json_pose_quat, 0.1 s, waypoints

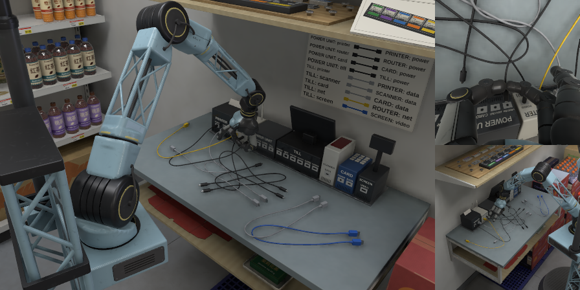R 712 313 61, 6 27 -96, -25 94 24, 0, tips 0 -15 159, 30 95 176, 0 7 161, -30 95 176. Base. Camera -126 -818 851, 47 73 -49, 85 -53 2
{"arm": {"position": [0.712, 0.313, 0.061], "rotation": [0.047, -0.120, 0.983, 0.130], "gripper": 0.000, "thumb": [0.000, -0.015, 0.159], "index": [0.030, 0.095, 0.176], "middle": [0.000, 0.007, 0.161], "ring": [-0.030, 0.095, 0.176]}, "base": [0.000, 0.000, 0.000]}

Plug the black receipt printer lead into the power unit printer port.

{"arm": {"position": [0.710, 0.318, 0.071], "rotation": [-0.023, -0.124, 0.968, 0.219], "thumb": [0.000, -0.001, 0.150], "middle": [0.000, -0.014, 0.147]}, "base": [0.000, 0.000, 0.001]}
